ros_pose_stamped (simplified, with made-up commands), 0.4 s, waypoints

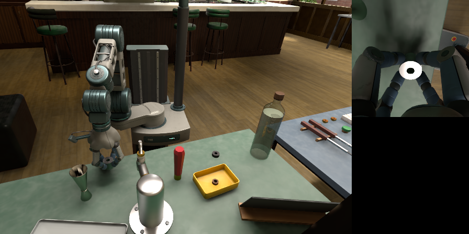R 376 -187 967, 0 0 -100, -86 51 0, 32, tips 0 -26 157, 26 0 157, 0 26 158, -26 0 158. Base. Camera 987 -54 1556, -82 16 -55, 17 98 4
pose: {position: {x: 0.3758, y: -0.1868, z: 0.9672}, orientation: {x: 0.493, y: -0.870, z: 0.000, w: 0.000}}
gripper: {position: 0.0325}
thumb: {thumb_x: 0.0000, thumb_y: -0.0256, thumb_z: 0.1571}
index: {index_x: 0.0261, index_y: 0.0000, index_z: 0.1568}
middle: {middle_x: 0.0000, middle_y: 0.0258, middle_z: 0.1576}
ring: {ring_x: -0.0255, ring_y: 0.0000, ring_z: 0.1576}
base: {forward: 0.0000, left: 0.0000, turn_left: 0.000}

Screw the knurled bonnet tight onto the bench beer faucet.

pose: {position: {x: 0.3884, y: -0.1736, z: 1.0516}, orientation: {x: 0.517, y: -0.856, z: 0.002, w: -0.001}}
gripper: {position: 0.0174}
thumb: {thumb_x: 0.0000, thumb_y: -0.0156, thumb_z: 0.1531}
index: {index_x: 0.0101, index_y: 0.0000, index_z: 0.1508}
middle: {middle_x: 0.0000, middle_y: 0.0078, middle_z: 0.1496}
ring: {ring_x: -0.0075, ring_y: 0.0000, ring_z: 0.1496}
base: {forward: -0.0001, left: 0.0000, turn_left: 0.000}
